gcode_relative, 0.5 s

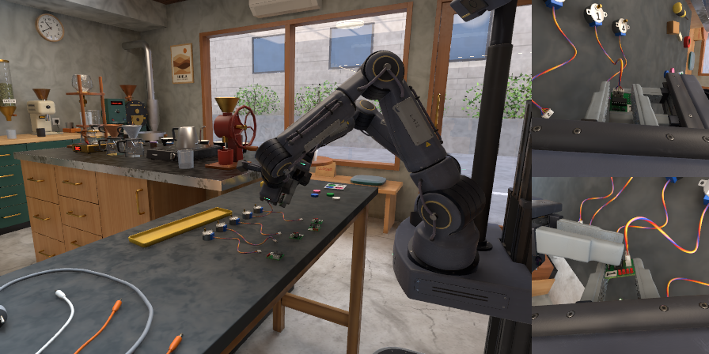R 479 169 77, 10 66 -74, 57 -65 -51, 31. L 502 185 95, 28 -73 -62, -11 -67 74, 27. Camera 148 1040 349, 40 -89 -21, -91 -41 0

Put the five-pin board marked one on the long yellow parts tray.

T1 G91 G1 X0.0 Y0.0 Z0.0 A0.0 B0.0 C0.0 S21.2
T2 G91 G1 X-8.6 Y-1.0 Z-1.0 A0.8 B6.1 C-7.1 S26.7
